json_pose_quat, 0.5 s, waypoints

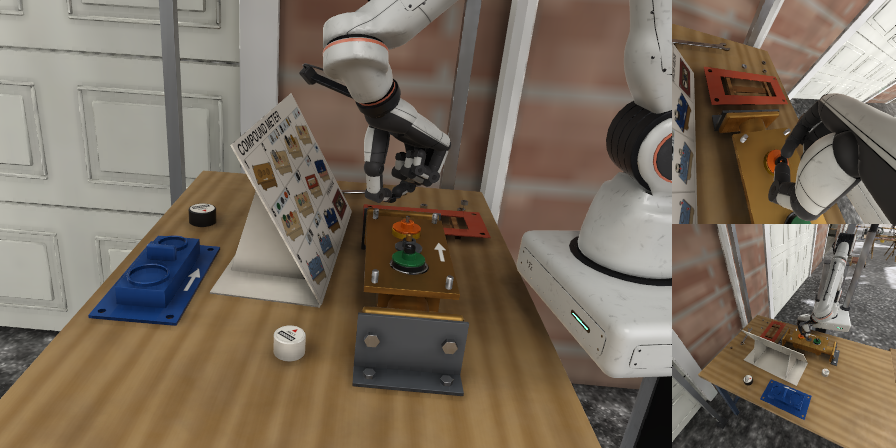R 388 -172 164, 0 -1 -100, -82 -57 1, 2, tips 24 49 155, 26 81 156, 9 64 89, -14 61 80, -31 59 72. Base. Camera 615 721 516, -13 -91 -40, -99 12 6
{"arm": {"position": [0.388, -0.172, 0.164], "rotation": [0.004, 0.887, -0.462, 0.002], "gripper": 0.002, "thumb": [0.024, 0.049, 0.155], "index": [0.026, 0.081, 0.156], "middle": [0.009, 0.064, 0.089], "ring": [-0.014, 0.061, 0.080], "little": [-0.031, 0.059, 0.072]}, "base": [0.000, 0.000, 0.000]}

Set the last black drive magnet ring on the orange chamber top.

{"arm": {"position": [0.388, -0.174, 0.164], "rotation": [0.003, 0.887, -0.462, 0.000], "gripper": 0.000, "thumb": [0.025, 0.054, 0.152], "index": [0.027, 0.077, 0.154]}, "base": [-0.007, 0.031, 0.000]}
